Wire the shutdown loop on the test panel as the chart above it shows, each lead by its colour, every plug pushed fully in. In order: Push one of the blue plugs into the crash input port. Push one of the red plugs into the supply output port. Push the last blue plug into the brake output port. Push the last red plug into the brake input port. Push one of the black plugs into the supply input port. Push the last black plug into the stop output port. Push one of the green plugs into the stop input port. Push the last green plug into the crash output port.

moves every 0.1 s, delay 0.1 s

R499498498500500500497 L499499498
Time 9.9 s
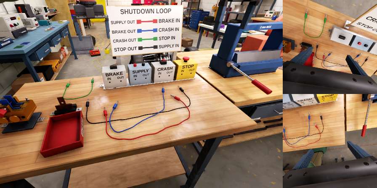C535 R580521381500600500595500531110e670511306 L446536409500600500595500531110e367499311

R497501499
R494506501501501500490
R489515503502503501500e497509512
R483523506504504501490e497517517
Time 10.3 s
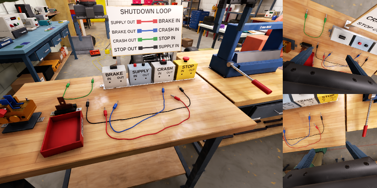C535 R578523382500600501596500530100e670511306 L446536409500600500595500531110e367499311

R478532509505505501500e495513517
R473539511505507501489
R471541511506507502500
R471541511506507502490
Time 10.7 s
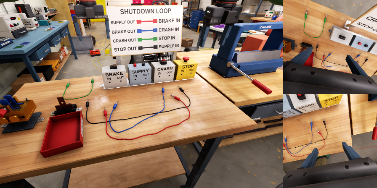C535 R568539387499600508598500521079e669517312 L446536409500600500595500531110e367499311

R471541511506507501500e488494516
R470542512506507501490e486491518
R471542512507507501500e484492520
R471542512507507501489e482492522
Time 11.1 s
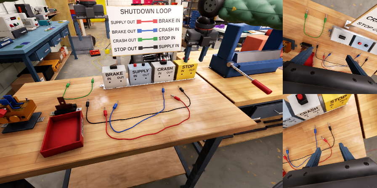C535 R556558392499599516599500510059e665516318 L446536409500600500595500531110e367499311

R471542512506507501500e479492525
R471542512506508501490e475491528
R471541512506507500500e473491530
R471542512507507500492e468492533
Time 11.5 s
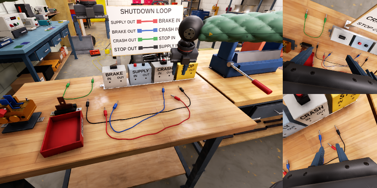C535 R542579399501597526600500498038e655511330 L447536409500600500595500531110e367499311

R472539512506507500500e469493532
R475536510506506500500e468496531
R481526507505504500500e476502525 L500498498
R489514503503503500500e487508517
